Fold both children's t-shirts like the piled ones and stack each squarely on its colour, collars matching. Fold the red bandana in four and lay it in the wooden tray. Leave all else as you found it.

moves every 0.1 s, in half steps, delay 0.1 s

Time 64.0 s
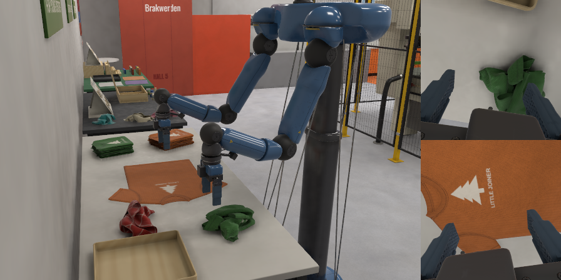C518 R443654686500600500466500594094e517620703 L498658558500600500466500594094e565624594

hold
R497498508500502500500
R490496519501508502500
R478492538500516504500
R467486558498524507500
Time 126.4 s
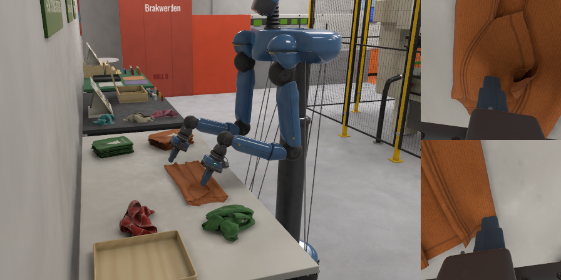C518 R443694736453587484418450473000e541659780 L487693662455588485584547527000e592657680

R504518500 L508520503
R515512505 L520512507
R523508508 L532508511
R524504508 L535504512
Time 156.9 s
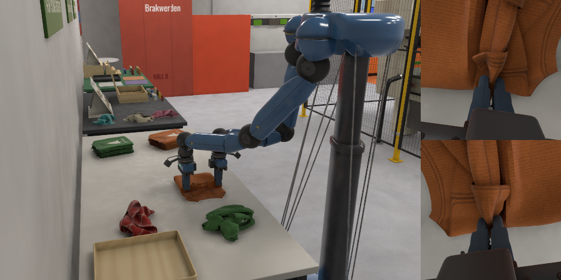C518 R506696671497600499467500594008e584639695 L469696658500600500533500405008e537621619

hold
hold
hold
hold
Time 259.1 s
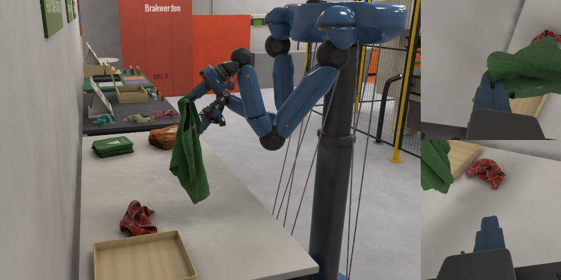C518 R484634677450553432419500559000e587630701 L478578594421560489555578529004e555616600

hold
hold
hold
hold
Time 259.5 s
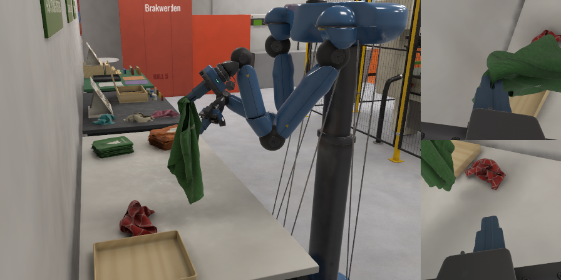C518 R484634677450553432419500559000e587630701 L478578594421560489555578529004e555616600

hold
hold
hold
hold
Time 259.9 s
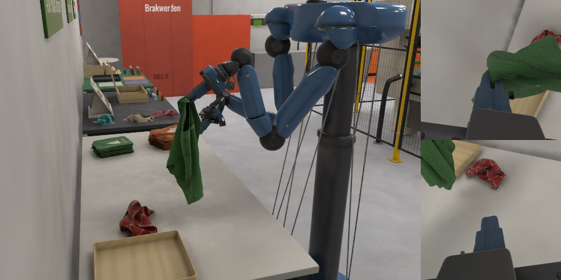C518 R484634677450553432419500559000e587630701 L478578594421560489555578529004e555616600

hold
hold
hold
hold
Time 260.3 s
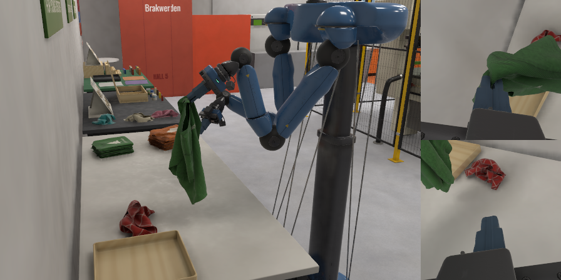C518 R484634677450553432419500559000e587630701 L478578594421560489555578529004e555616600

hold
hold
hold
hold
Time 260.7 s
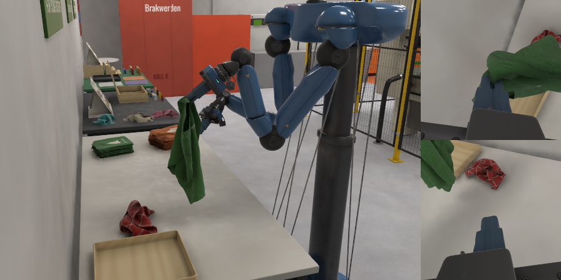C518 R484634677450553432419500559000e587630701 L478578594421560489555578529004e555616600

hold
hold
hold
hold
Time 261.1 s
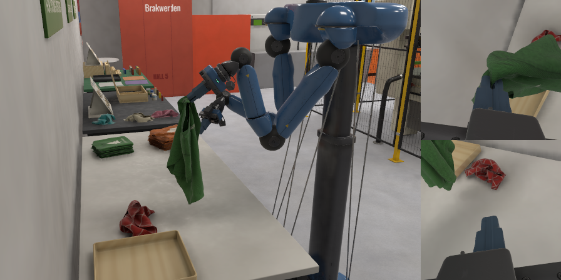C518 R484634677450553432419500559000e587630701 L478578594421560489555578529004e555616600

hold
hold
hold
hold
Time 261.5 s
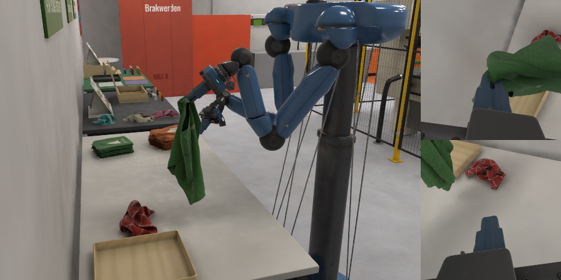C518 R484634677450553432419500559000e587630701 L478578594421560489555578529004e555616600

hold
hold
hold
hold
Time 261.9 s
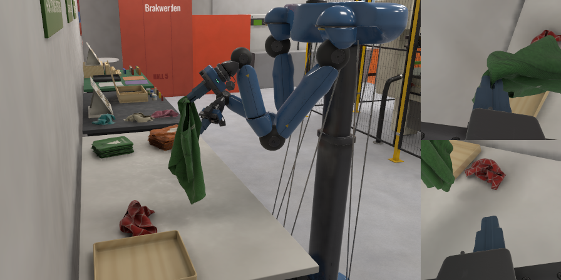C518 R484634677450553432419500559000e587630701 L478578594421560489555578529004e555616600

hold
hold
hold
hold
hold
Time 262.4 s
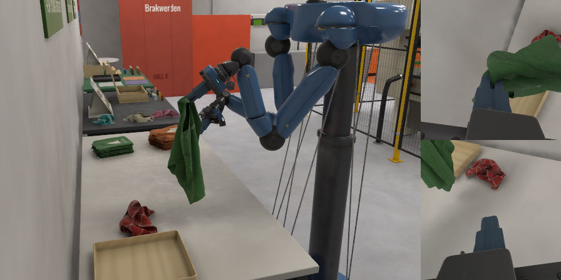C518 R484634677450553432419500559000e587630701 L478578594421560489555578529004e555616600

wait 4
L503498501503498501500
L503500501504496500500
L501500502507494502500
L501498502511492502500
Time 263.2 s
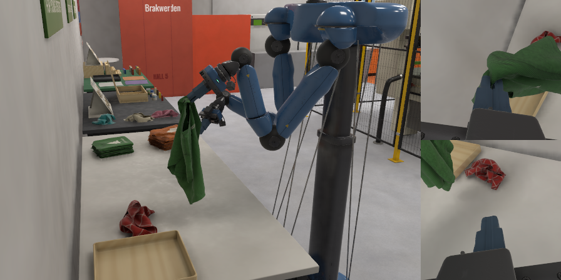C518 R484634677450553432419500559000e587630701 L479578594421560489555578531004e556616600

L501498502515488501500
L501500502518486502500
L501500504522484502500
L502500506525480503500
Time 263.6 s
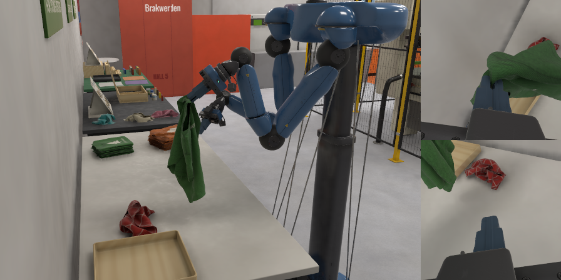C518 R484634677450553432419500559000e587630701 L479578594421561489551574544004e555616601

L502498506527478503500
L501500504527480503500
L500500504527480503500
L501500504529478502500
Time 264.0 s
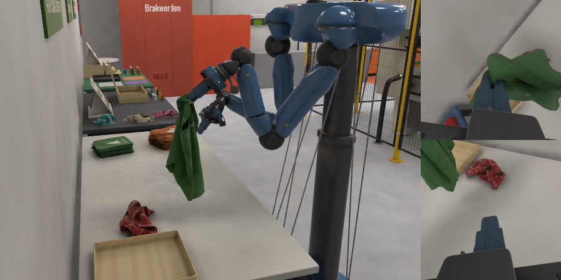C518 R484634677450553432419500559000e587630701 L479578595422561489541564565004e555616601

L501500504529478502500
L501500504527480503500
L502500506526480501500
L502500506527478503500
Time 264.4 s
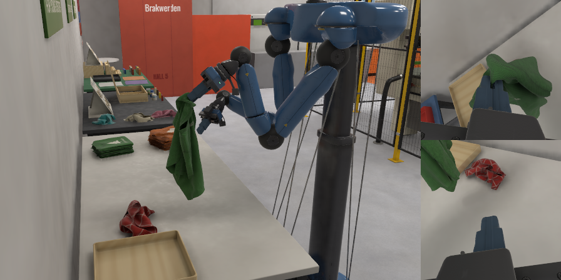C518 R484634677450553432419500559000e587630701 L479578596422562489528549582004e555616602

L501502504527478503500
L501502504527478503500
L501502504527478503500
L501502504526478501500
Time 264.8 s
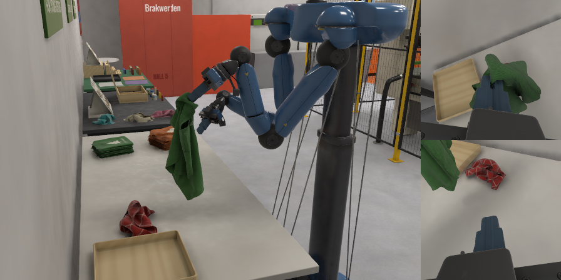C518 R484634677450553432419500559000e587630701 L479579597423563489513531594004e554616602

L501502504526480501500
L500502506527480503500
L502502506527478503500
L501502504525478503500
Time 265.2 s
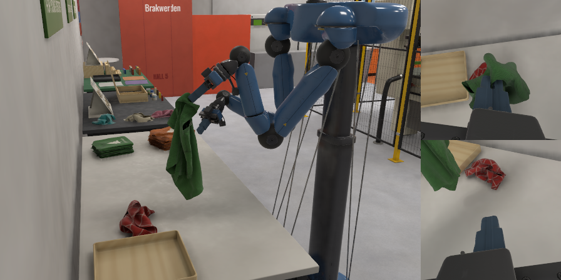C518 R484634677450553432419500559000e587630701 L479579598424564490497512599003e554615603

L501502504525478503500
L502504506527478503500
L502504506526478501500
L501504504526478501500
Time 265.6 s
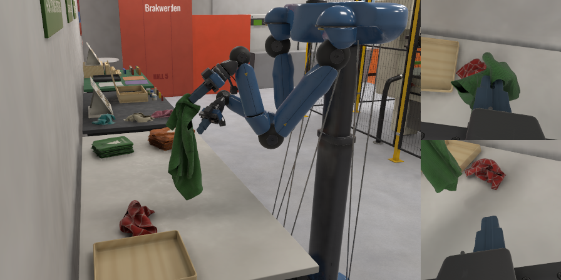C518 R484634677450553432419500559000e587630701 L480580599425565490480492598003e555616603

L501504504527478503500
L501506504525478503500
L501506504525478503500
L501506504527476503500
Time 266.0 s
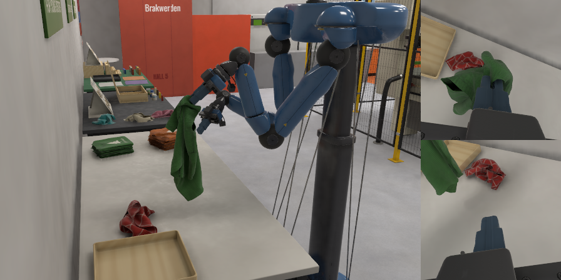C518 R484634677450553432419500559000e587630701 L480581600425566490464473589003e555616604

L501506504526476501500
L502506506524478501500
L502506506525478503500
L501508504525478503500
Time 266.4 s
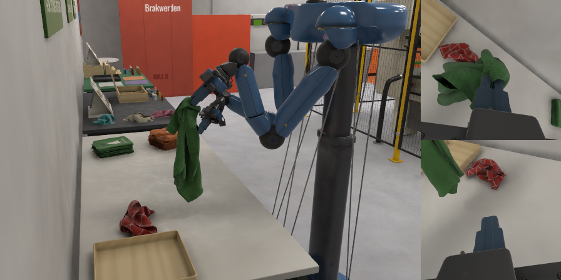C518 R484634677450553432419500559000e587630701 L480583601426567490450457575003e556617604

L501508504527478503500
L501508504527476503500
L501508504524476501500
L501508504524478501500
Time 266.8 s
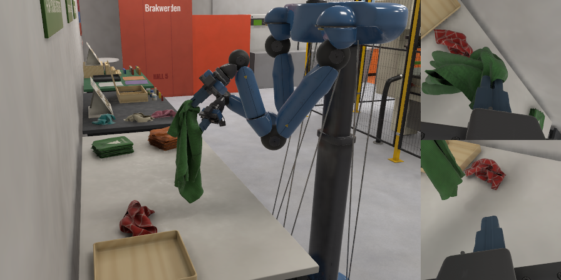C518 R484634677450553432419500559000e587630701 L480585602427567490440442555003e557617605

L502508506524478501500
L501510504525476503500
L501510504525476503500
L502510506526476501500
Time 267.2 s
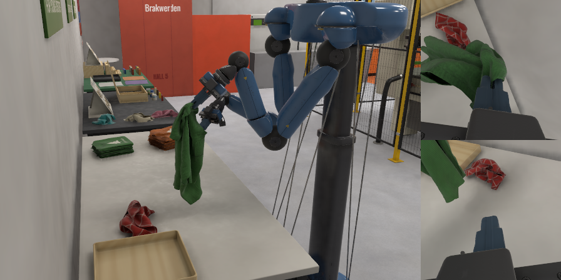C518 R484634677450553432419500559000e587630701 L480587602428568490433433532003e559618605

L502510506526476501500
L500510504525478503500
L500512504525478503500
L501512504524476501500
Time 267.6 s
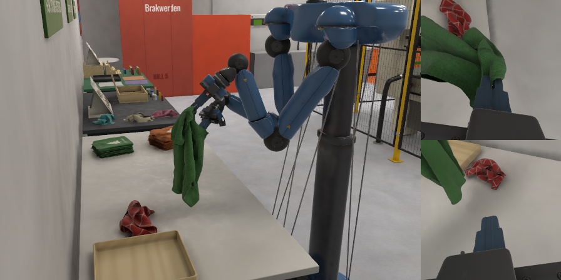C518 R484634677450553432419500559000e587630701 L481589604428569490430429506003e560619605

L502512506524476501500
L502512506522476502500
L501512504520478503500
L501510502518482502500
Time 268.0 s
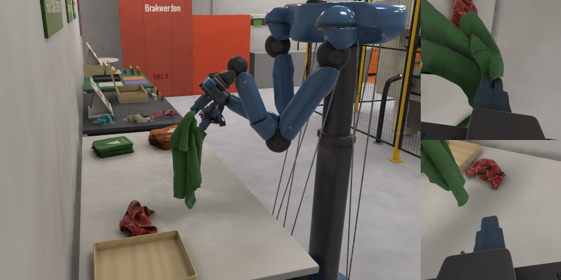C518 R484634677450553432419500559000e587630701 L481592605429570490432429480003e562620606

L503508501515486501500
L503506501513488501500
L501504502509492501500
L501502502504496500500
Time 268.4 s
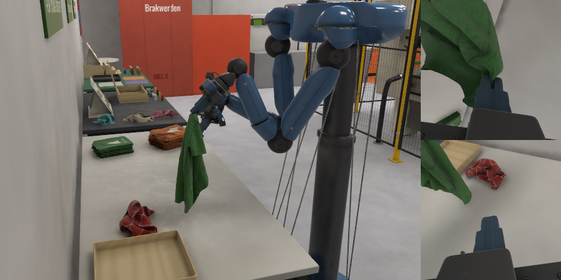C518 R484634677450553432419500559000e587630701 L481594605430571490436432464003e564621606

hold
hold
hold
hold
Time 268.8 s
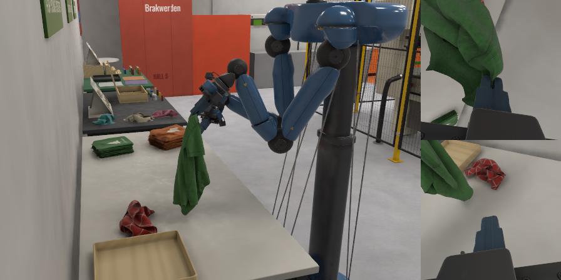C518 R484634677450553432419500559000e587630701 L481595605430571491437433461003e564621606

hold
hold
hold
hold
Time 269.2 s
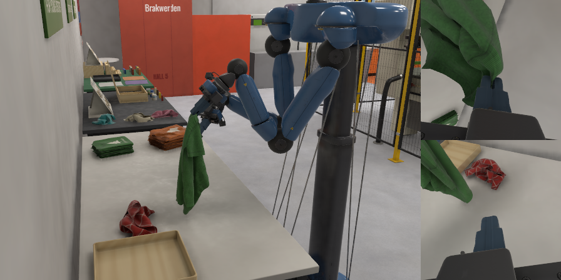C518 R484634677450553432419500559000e587630701 L481595605430571491437432462003e564621606

hold
hold
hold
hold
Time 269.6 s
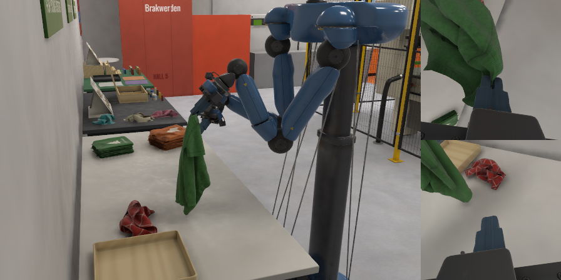C518 R484634677450553432419500559000e587630701 L481595605430571491437432462003e564621606

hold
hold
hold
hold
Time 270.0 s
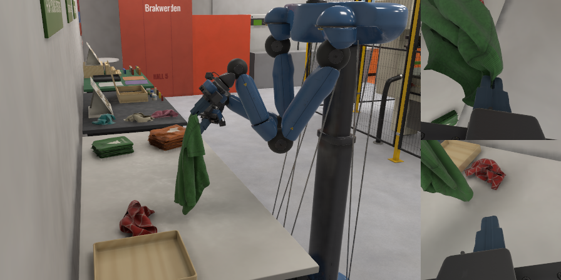C518 R484634677450553432419500559000e587630701 L481595605430571491437432462003e564621606

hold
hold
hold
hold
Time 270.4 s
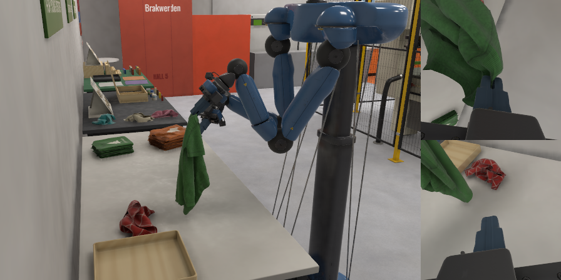C518 R484634677450553432419500559000e587630701 L481595605430571491437432462003e564621606

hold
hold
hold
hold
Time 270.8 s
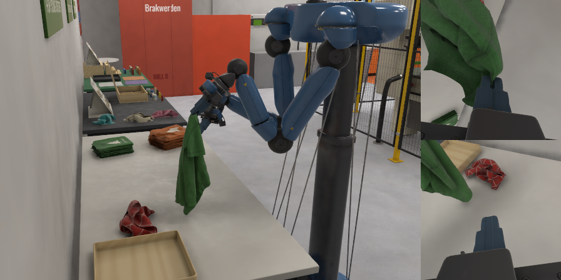C518 R484634677450553432419500559000e587630701 L481595605430571491437432462003e564621606

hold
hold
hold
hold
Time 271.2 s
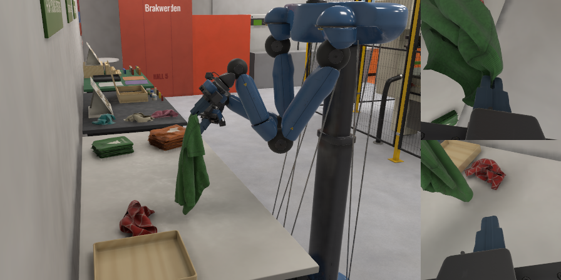C518 R484634677450553432419500559000e587630701 L481595605430571491437432462003e564621606

R505498490497500503514
R510498477495500504500
R518498457493502505500
R524498439490502508526
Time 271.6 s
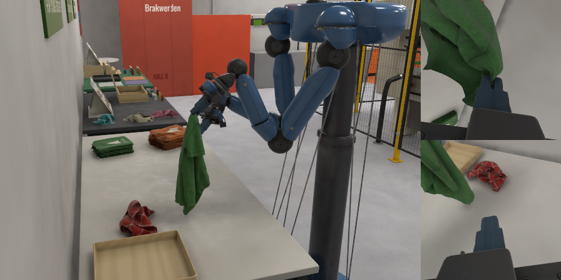C518 R485634675449551431419500559000e589630701 L481595605430571491437433462003e564621606

R527498432487502509500
R526498430487502509520
R525500430487502509500
R523502433487502509504
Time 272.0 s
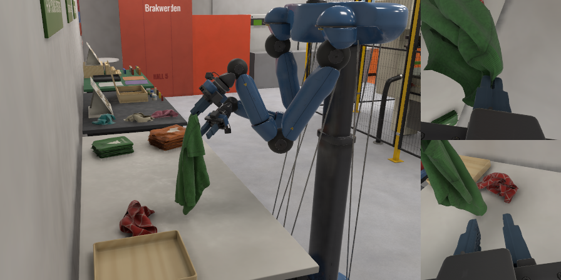C518 R490634660445542428420500560038e600627704 L481595605430571491437432462003e564621606

R521502432488504509500
R515504432490504508500
R503506430490502508500
R490508429492502507504
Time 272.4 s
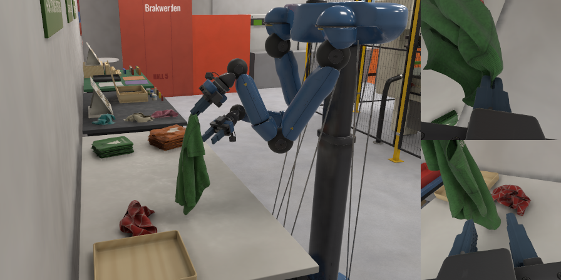C518 R494635646441532426422500562042e604625714 L481595605430571491437432462003e564621606

R480510426493502505500 L499500498
R478510431493502505500
R480508448495502504500
R488504468496502501500
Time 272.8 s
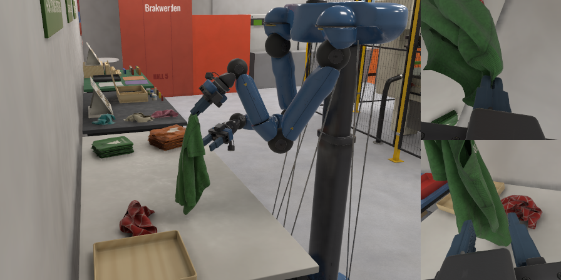C518 R491637630438526426423500564046e594628718 L481595605430571491437432462003e564621606

R496500484
R500500496
hold
hold
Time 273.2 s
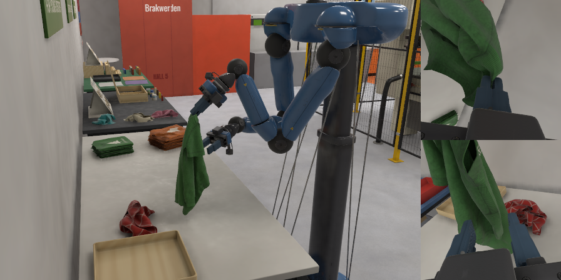C518 R489638626437524426424500564046e591629717 L481595605430571491437432462003e564621606

hold
hold
hold
hold
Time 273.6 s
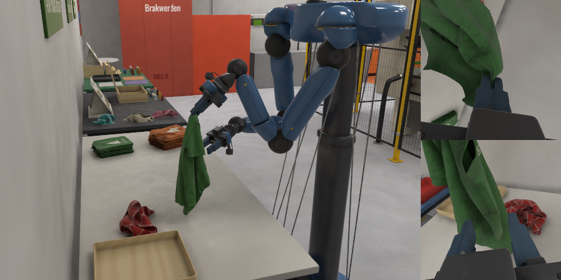C518 R489638626438524426424500564046e591629717 L481595605430571491437433462003e564621606

hold
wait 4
R498500494501500502503
R493500488501500502506
R487502477
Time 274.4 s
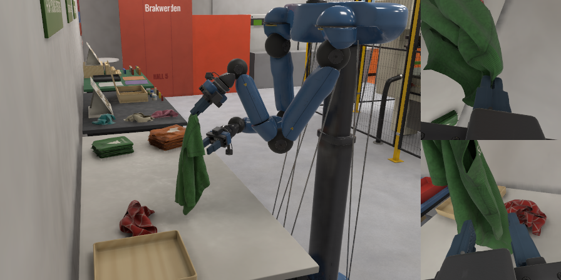C518 R489638625437524426424499564046e590629716 L481595605430571491437432462003e564621606

R483504468500500500508
R480508465
R477508468
R478508470
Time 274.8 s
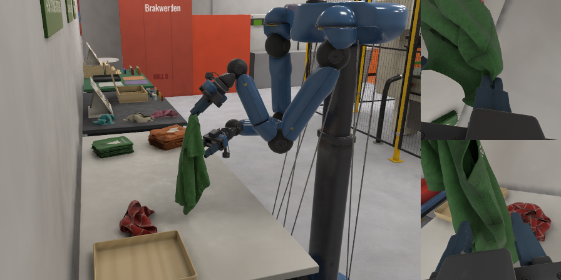C518 R485639618437524426424499564054e584630713 L481595605430571491437432462003e564621606

R478508472
R481506479
R486504486
hold
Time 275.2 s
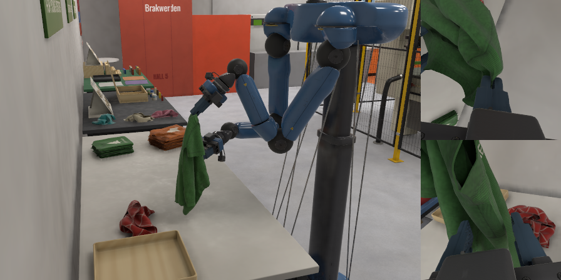C518 R480641613437524426424500564054e579631708 L481595605430571491437432462003e564621606

hold
R503500501500500500484
hold
R500500500
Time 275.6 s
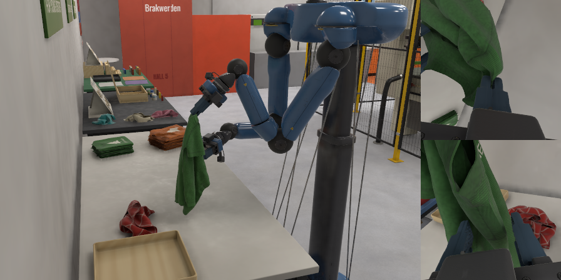C518 R480641612437524426424499564054e578631708 L481595605430571491437432462003e564621606

hold
hold
hold
R500498500500500500490
